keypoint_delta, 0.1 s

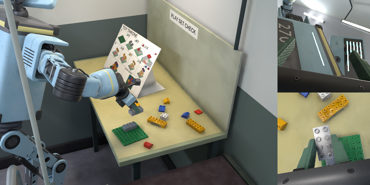R -14 880 1228, 44 85 28, 54 0 -84, 30. L -525 747 1593, 58 -57 -59, 12 -65 75, 110. Base. Camera 987, 0 54 84, 100 0 0

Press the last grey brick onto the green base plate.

R502522455519500472485500521 L500500500
